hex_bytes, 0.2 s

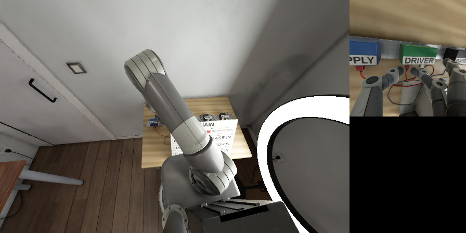R -47 882 484, 28 96 3, 95 -28 16, 16, tips 0 -22 175, 30 96 176, 0 17 178, -30 96 175. Base. Camera 940, 0 85 53, 100 0 0

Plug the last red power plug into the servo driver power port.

7F082C756800800800C6E80076E8018008C97878008948018008A47AD800800800
